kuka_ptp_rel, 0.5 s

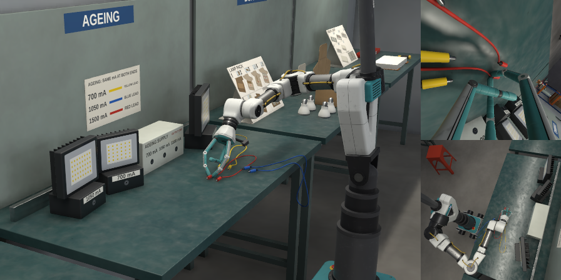R joints 87 24 -97 112 80 -40 -4, 514 219 9, -2 68 -73, -2 73 68, 34, tips 0 53 154, 8 2 199, -8 2 199. Torso joints 256. Base. Camera -498 2071 811, 46 -84 -30, -87 -49 1

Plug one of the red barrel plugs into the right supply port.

PTP_REL {A1 4.65, A2 1.35, A3 2.62, A4 1.40, A5 6.25, A6 -2.23, A7 -1.10}
GRIP(44.2)
